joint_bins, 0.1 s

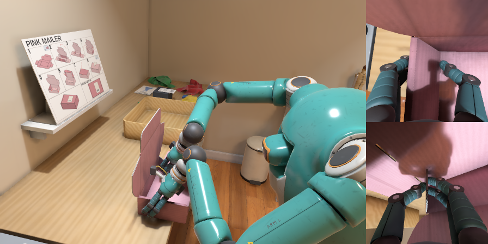R joints 89 39 -80 104 51 -92 26, 512 -91 38, 40 -23 -89, 49 87 0, 0, tips 0 -8 144, 12 7 146, -12 5 145. L joints 56 28 -45 109 14 -105 146, 520 108 27, 53 17 -83, 2 -98 -19, 39, tips 0 34 146, 12 -22 147, -12 -21 147. Torso joints 443. Base. Camera 348 684 635, 13 -89 -44, -98 -18 7

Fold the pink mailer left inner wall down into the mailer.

128 128 128 128 128 128 128 0 128 128 128 128 127 127 128 128 128 128 128 128 128 128 128 128 68 128 125 128 128 130 128 128 130 128 128 128 128 128
